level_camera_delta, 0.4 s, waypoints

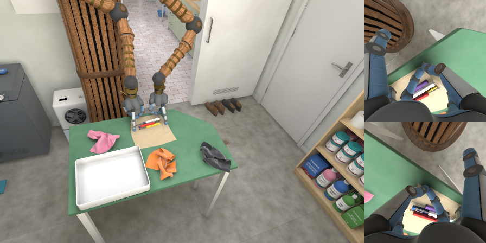R -235 1001 1016, 0 100 0, 99 0 17, 0, tips 0 1 176, 122 0 175, 1 16 176, -115 0 177. L -74 1001 1078, 0 100 0, 87 0 50, 0, tips 0 1 176, 116 0 177, 0 -18 177, -116 0 177. Base. Camera 1860, 7 70 71, 100 -9 0

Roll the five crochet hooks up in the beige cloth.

R501486497t500510493i500500500m499484491r500500500 L501487498t500489492i500500500m500518490r500500500
